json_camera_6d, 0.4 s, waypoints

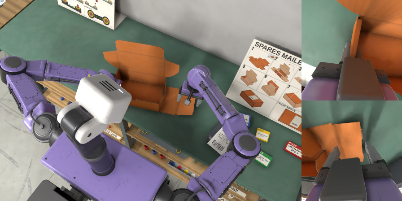R 176 0 1255, -8 47 88, 97 25 -5, 80. L -171 -73 1322, 12 4 99, 97 21 -12, 13. Base. Camera 1131, -3 -49 -87
{"right": {"position": [0.176, 0.000, 1.255], "rotation": [0.245, -0.846, 0.473, 0.967, 0.252, -0.051], "gripper": 0.080}, "left": {"position": [-0.171, -0.073, 1.322], "rotation": [0.211, -0.977, 0.019, 0.970, 0.207, -0.124], "gripper": 0.013}, "base": [0.000, 0.000, 0.000]}

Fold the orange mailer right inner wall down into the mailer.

{"right": {"position": [0.157, -0.009, 1.249], "rotation": [0.243, -0.849, 0.469, 0.963, 0.270, -0.011], "gripper": 0.080}, "left": {"position": [-0.172, -0.073, 1.326], "rotation": [0.216, -0.976, 0.002, 0.973, 0.215, -0.084], "gripper": 0.006}, "base": [0.000, 0.000, 0.000]}
